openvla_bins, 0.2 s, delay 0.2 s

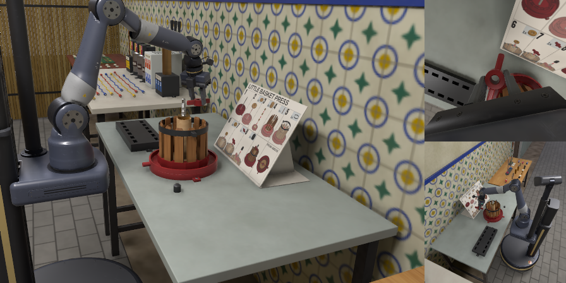R -55 -163 1591, 10 84 54, 88 18 -45, 38. Base. Camera 587, 3 -94 -33

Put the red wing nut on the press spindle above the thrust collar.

120 121 93 128 128 128 63 128 128 128
